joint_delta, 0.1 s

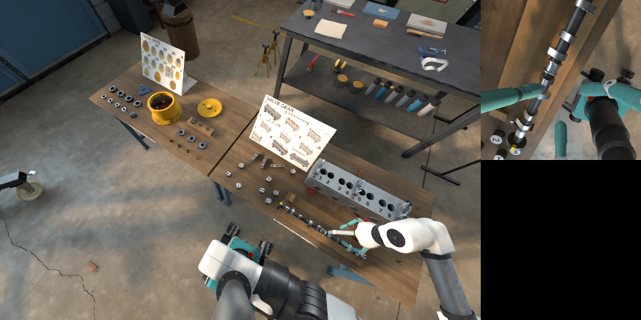R joints -37 89 57 127 -75 97 48, 327 -317 199, 1 14 -99, -99 17 1, 50, tips 0 -32 199, 27 16 199, -27 15 199. Torso joints 308. Base. Camera 90 18 1013, 39 21 -90, 46 -89 -1

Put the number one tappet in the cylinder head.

R490469484486507462500501t500501500i500500500m500500500
